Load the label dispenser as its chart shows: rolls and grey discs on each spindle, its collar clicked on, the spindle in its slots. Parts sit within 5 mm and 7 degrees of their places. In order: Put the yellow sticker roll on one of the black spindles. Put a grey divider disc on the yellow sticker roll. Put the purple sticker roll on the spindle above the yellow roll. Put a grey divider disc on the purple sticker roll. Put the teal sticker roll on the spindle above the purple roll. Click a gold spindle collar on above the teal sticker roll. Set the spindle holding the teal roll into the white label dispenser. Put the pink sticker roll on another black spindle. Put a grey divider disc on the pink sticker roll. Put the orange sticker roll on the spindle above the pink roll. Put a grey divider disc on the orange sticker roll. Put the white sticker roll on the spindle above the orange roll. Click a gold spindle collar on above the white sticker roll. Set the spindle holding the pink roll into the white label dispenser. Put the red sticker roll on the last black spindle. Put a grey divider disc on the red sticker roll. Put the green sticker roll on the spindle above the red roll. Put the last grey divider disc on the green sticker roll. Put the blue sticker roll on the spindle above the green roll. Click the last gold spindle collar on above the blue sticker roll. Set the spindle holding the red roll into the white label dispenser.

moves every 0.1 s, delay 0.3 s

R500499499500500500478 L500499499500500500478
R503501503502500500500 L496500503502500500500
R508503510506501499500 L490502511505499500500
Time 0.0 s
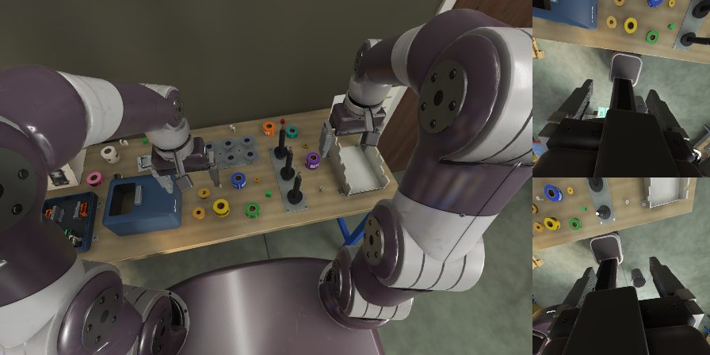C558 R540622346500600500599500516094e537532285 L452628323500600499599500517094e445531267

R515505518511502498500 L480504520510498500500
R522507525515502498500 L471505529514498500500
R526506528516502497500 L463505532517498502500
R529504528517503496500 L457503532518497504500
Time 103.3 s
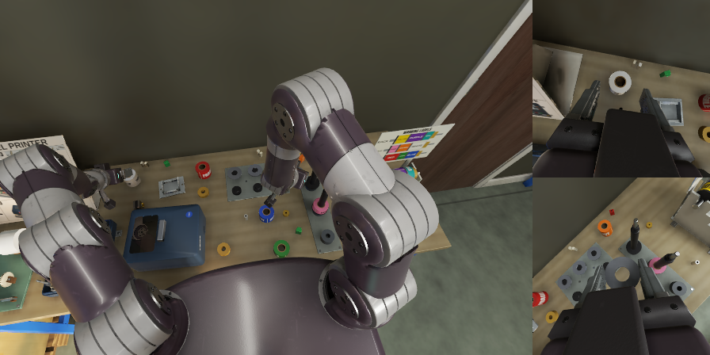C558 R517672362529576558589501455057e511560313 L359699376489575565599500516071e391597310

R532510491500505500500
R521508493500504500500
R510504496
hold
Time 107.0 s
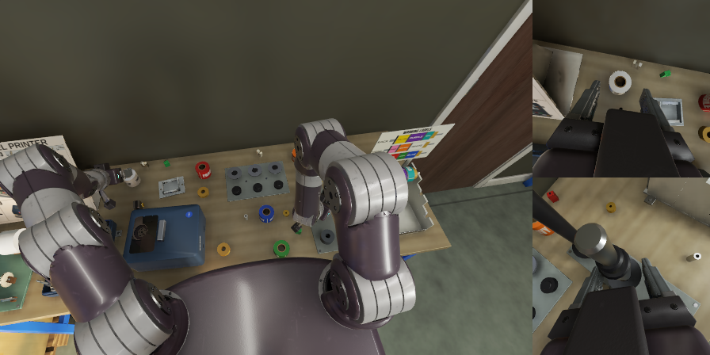C558 R544712355538576553581500442069e521599329 L359699376489575565599500516071e391597310

R481465479
R477459486
R475457497
R475461514
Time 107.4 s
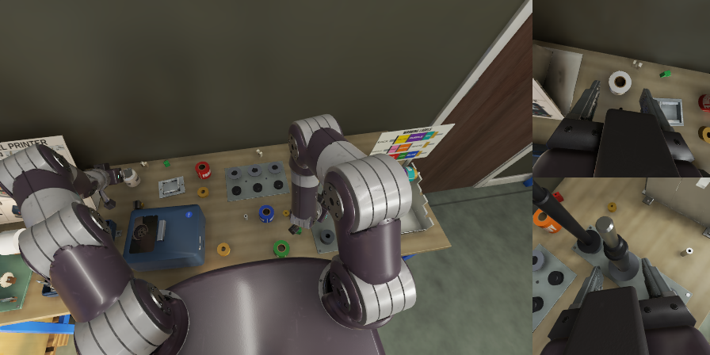C558 R540705351538576553581500442069e516592326 L359699376489575565599500516071e391597310

R477467530500501499500
R482476542
R486484549
R490492551500500500500
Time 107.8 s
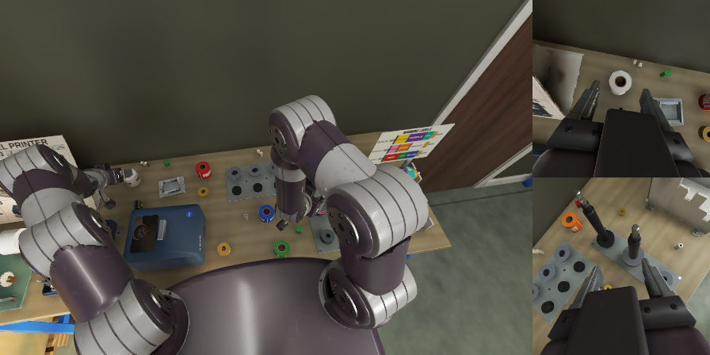C558 R529687350537576553581501442069e509574318 L359699377489575565599500516071e391597311

R493498552
R496505552
R499511552
R502519550
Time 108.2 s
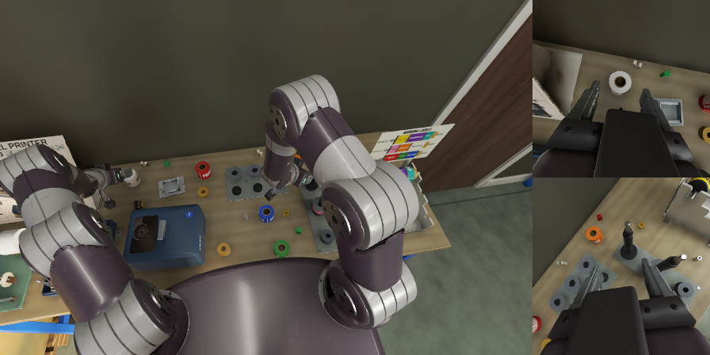C558 R522680370539576553581500441069e509569322 L359699376489575565599500517071e391597310

R504525546
R507530539
R509532531
R508527520
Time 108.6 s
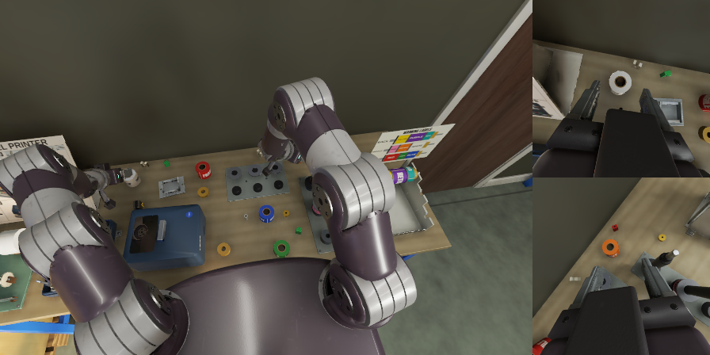C558 R520685394539576552581499441069e511580333 L359699376489575565599500517071e391597310

R506519511
R504509504
hold
R501500499500500500500
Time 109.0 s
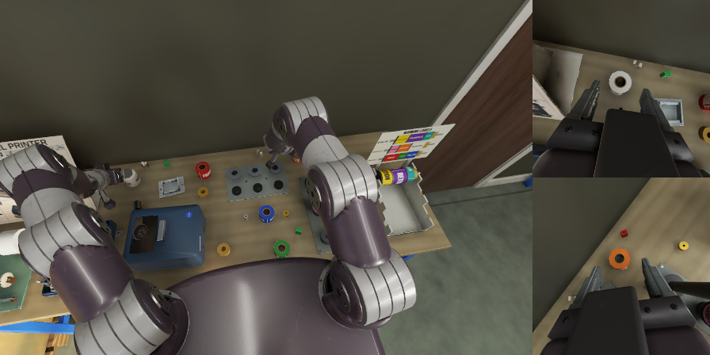C558 R523698408539576553581500441069e513596340 L359699376489575565599500517071e391597309

R501500499
hold
hold
hold
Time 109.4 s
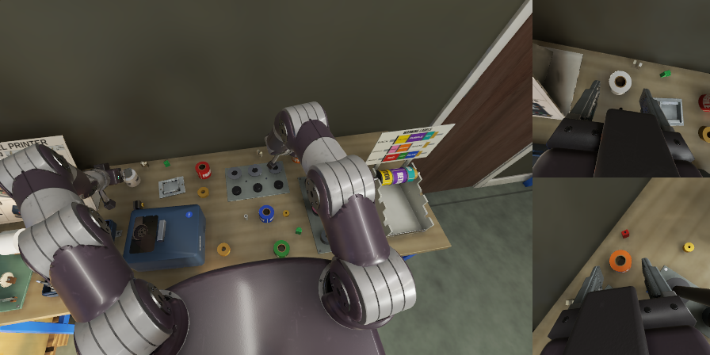C558 R524700409538576553581500441069e514599341 L359699376489575565599500516071e391597310

hold
R501499498
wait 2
R502508503
R503517507
R506526511
R508531513
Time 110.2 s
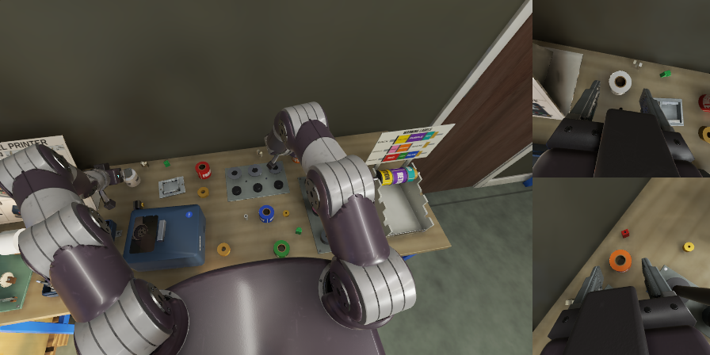C558 R524700409538576553581500442069e514599341 L359699376489575565599500516071e391597310

R508528511
R507521508
R505516506
R504512504
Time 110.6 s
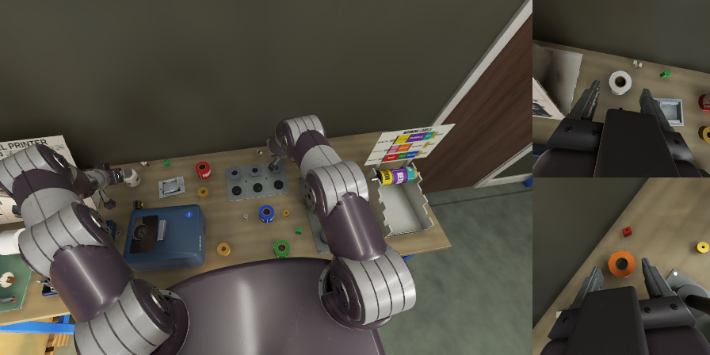C558 R526711414539576553581499441069e515612343 L359699376489575565599500517071e391597310

R503506501
hold
R501499499
R501499499500500500481
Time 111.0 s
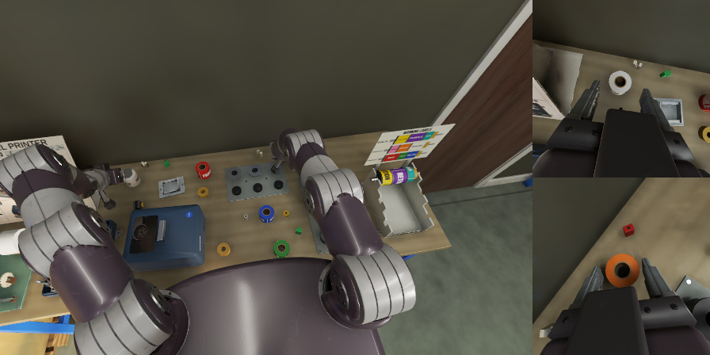C558 R528719417539576553581499441069e517622343 L359699376489575565599500517071e391597310

hold
hold
hold
R501499499500500501495
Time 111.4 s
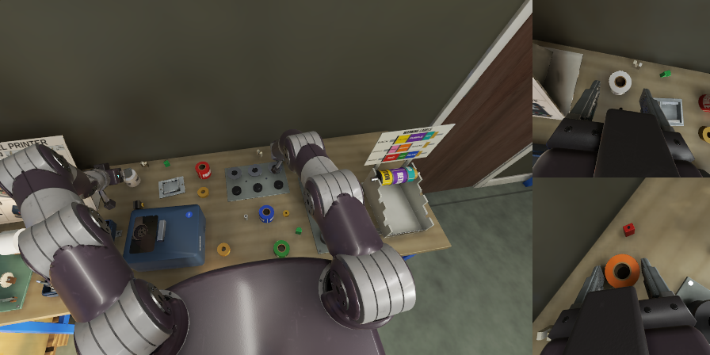C558 R528720417538576553581500442054e517623343 L359699376489575565599500516071e391597310

hold
hold
R501490498
R501478498
R502464497
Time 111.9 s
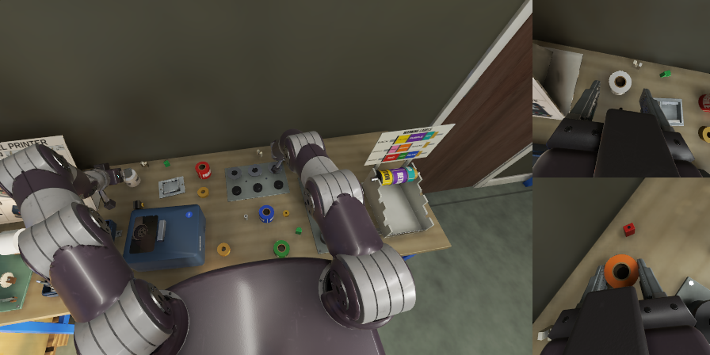C558 R528720418538576553581500441054e517623343 L359699376489575565599500516071e391597310

R503454494
R504448490
R505447485500501499500
R506448480
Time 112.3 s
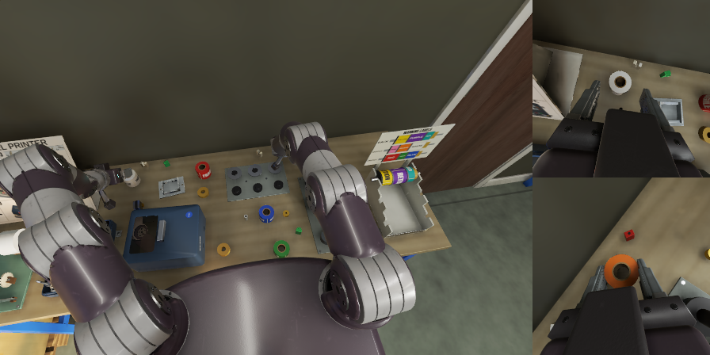C558 R528712417538576553581501442054e517613343 L359699376489575565599500516071e391597309

R507450476
R509454470
R511457464
R512463459
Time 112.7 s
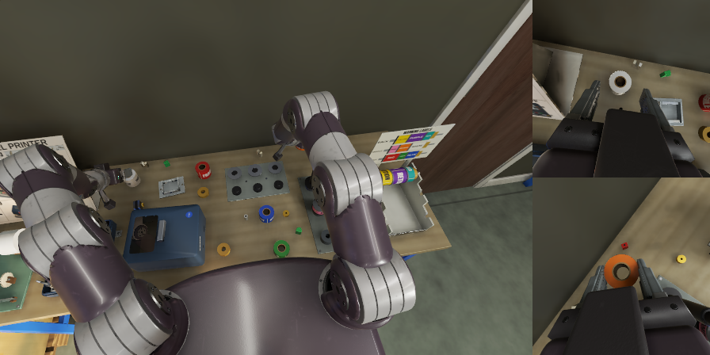C558 R529689412538575554581500442054e518589340 L359699376489575565599500516071e391597310

R513469456
R514476452
R514482449500500500500
R514489448
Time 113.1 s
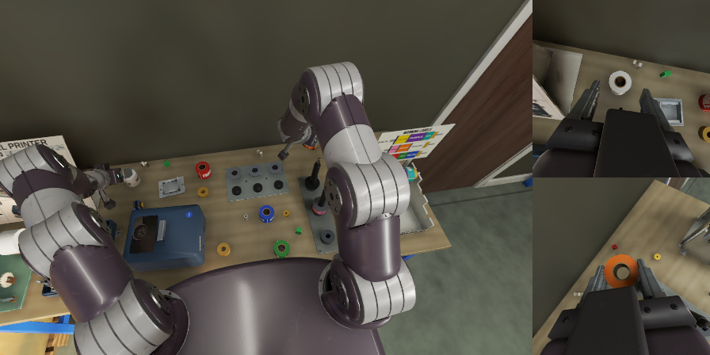C558 R533671397538576553581500442054e521568330 L359699376489575565599500516071e391597310

R515497447
R514506449
R513511455
R509512467e502506491 Le500501501
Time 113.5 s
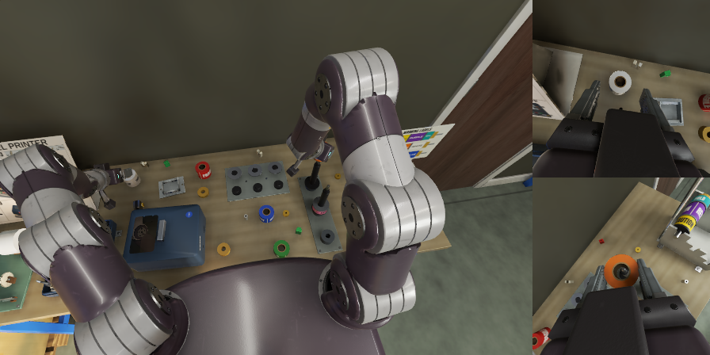C558 R538662376538575554582501442054e524555317 L359699376489575565599500516071e391597310

R506510478
R504505488
hold
hold
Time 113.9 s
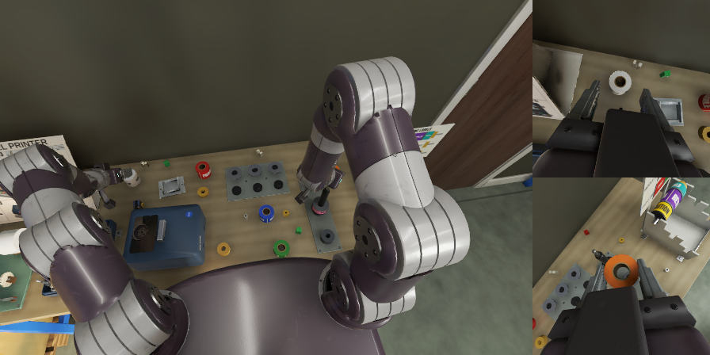C558 R543666359538575553581500442054e526555310 L359699377489575565599500516071e391597310

hold
R500509499503500498500
R499518498506500496500
R499521498507500496500
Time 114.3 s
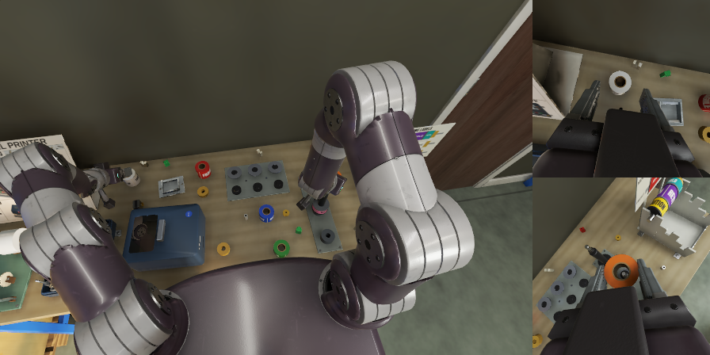C558 R544667355538576553581500441054e526555310 L359698376489575565599500516071e391596310

R499519498506499496500
R499515497
R499511497501500499500
R501507498
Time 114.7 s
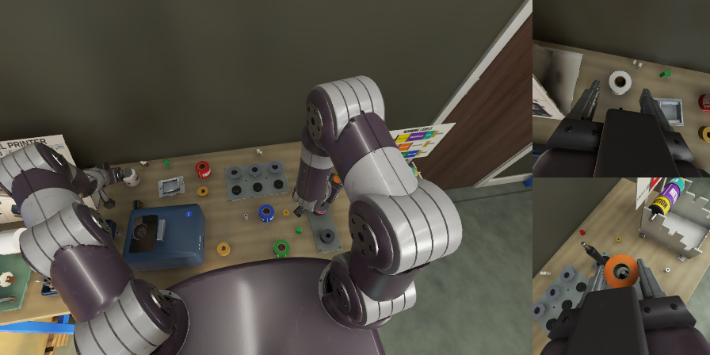C558 R544675354543569559581500441054e521564314 L359698376489575565599500517071e391596310

R501505499
R502504501
R503503502499500501500
R503504501496500503500
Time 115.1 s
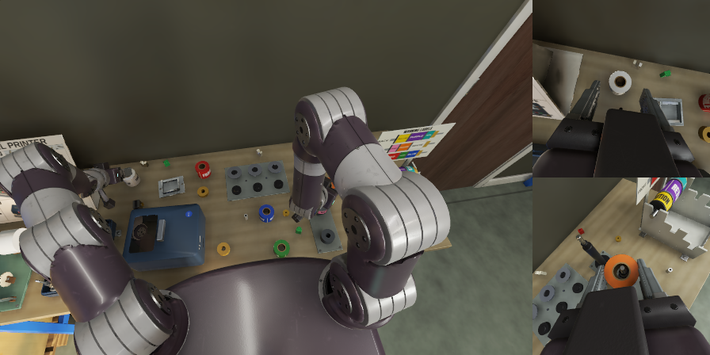C558 R543679354544567560581499441054e518571317 L359698376489575565599500517071e391596310

R502505500494500505500
R501503499496500504500
hold
hold
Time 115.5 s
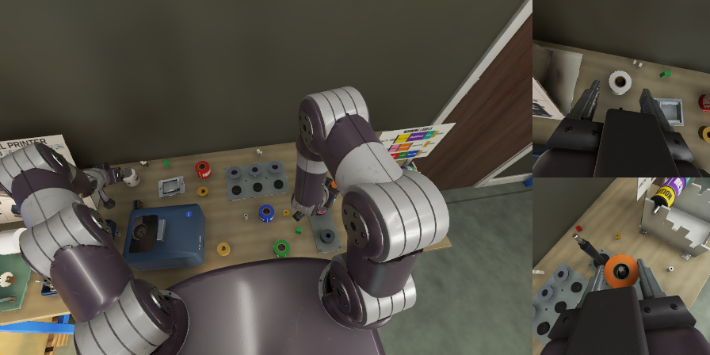C558 R544682355542571557581499441054e520572319 L359698376489575565599500516071e391596310

R501508499499500500500
R501518499499500501500
R501528500499500501500
R500533499498500501500
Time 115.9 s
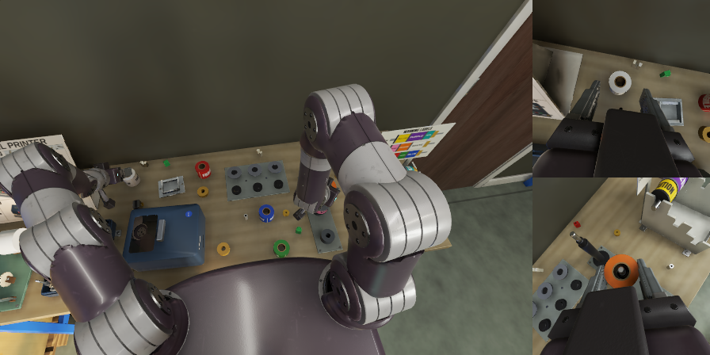C558 R544683355540573555581500441054e522571319 L359698376489575565599500516071e391596310

R500531499498499502500
R500526499
R501519498
R500512498500500501511
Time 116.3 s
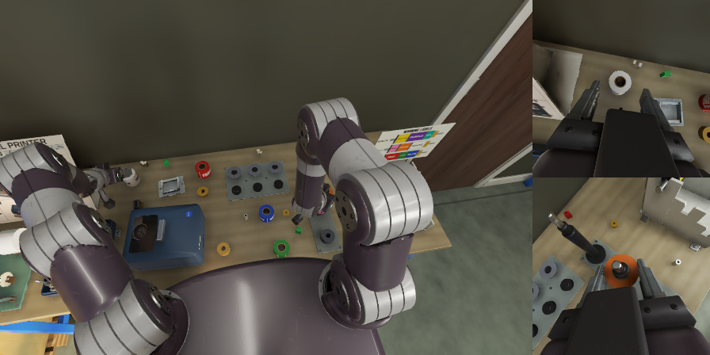C558 R544694355540574553581499441054e521581324 L359698376489575565599500517071e391596310

R500506499
hold
hold
hold
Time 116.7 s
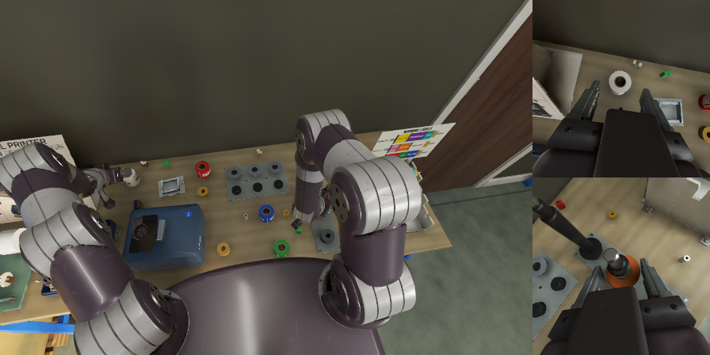C558 R544703355539576553581500442065e521590327 L359698376489575565599500517071e391596310

hold
R498494494
R493487489500500500510
R486483483
R479483479
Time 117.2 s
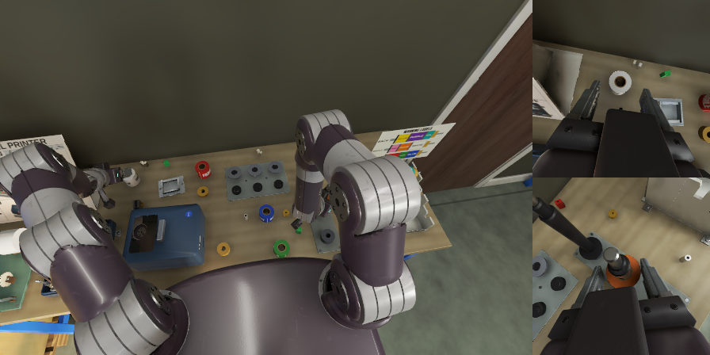C558 R543703354538576553581500441065e521590327 L359698376489575565599500516071e391596310

R471488486
R465494498
R463500514
R463502527500500500500
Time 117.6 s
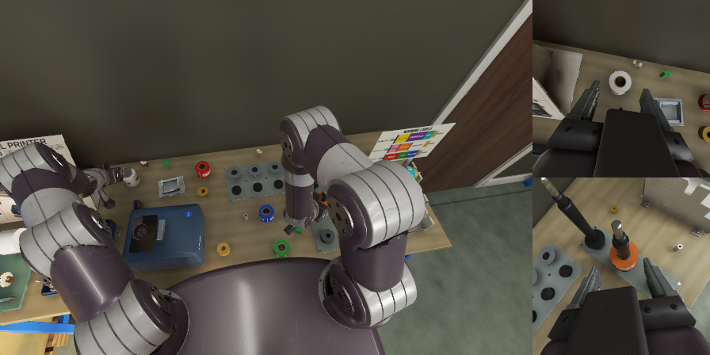C558 R536697347538576553581500442075e513584321 L359698376489575565599500516071e391596310

R467503535
R471503539
R474503541
R476503542
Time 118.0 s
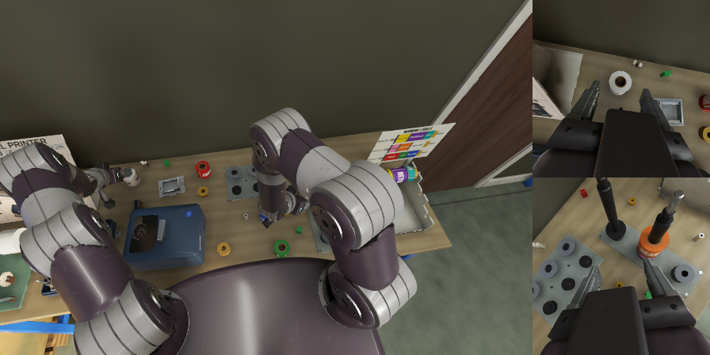C558 R521696353539576553581500441075e501583319 L359699377489575565599500517071e391596310

R477504543
R479504543
R483505542
R486506538
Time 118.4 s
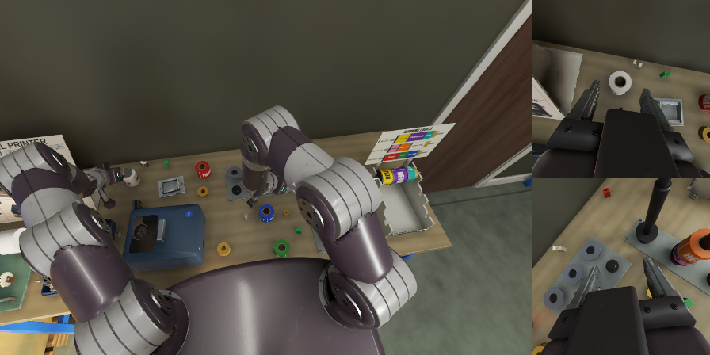C558 R507699373539576553581499441075e497588324 L359698376489575565599500517071e391596310

R491505529
R495503518
R499501508
hold
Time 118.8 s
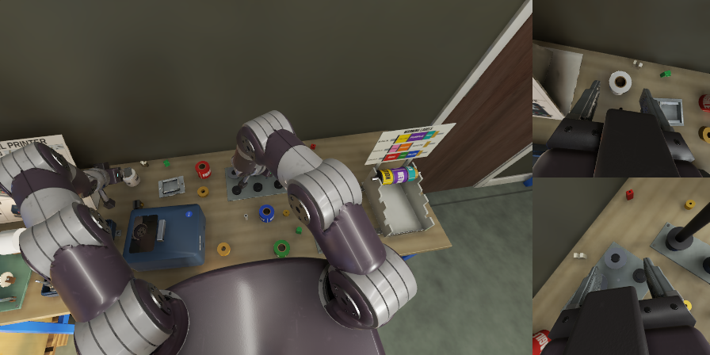C558 R499701389538576553581500441075e496596330 L359699376489575565599500517071e391596310

R502499500500500500500
hold
hold
R503507503
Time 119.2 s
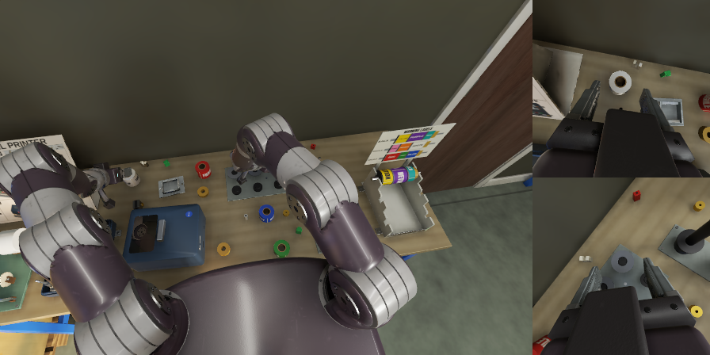C558 R498702394538576553581500442075e496599332 L359698376489575565599500516071e391596310

R505517507
R508527510
R510533512
R509529511
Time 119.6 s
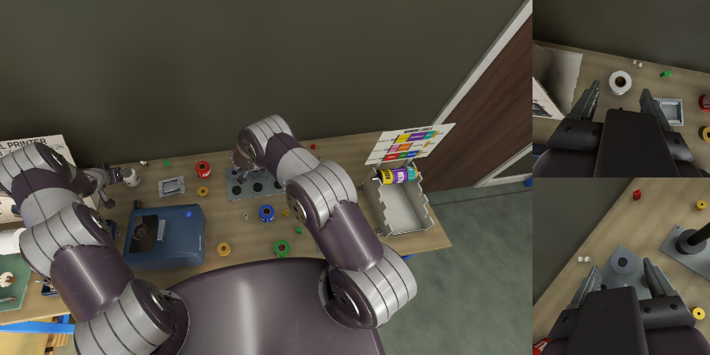C558 R498705396538576553581500442075e496601333 L359698376489575565599500516071e391596310

R508523508
R506517506
R505513504
R503506502
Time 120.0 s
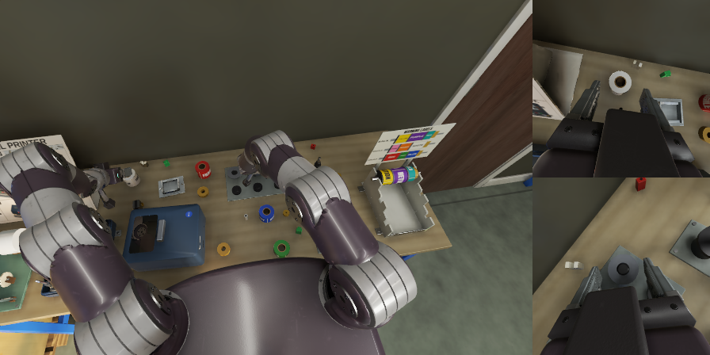C558 R502717401539576552581499441075e499615335 L359699376489575565599500516071e391596310

hold
hold
R502500499500500500478
hold
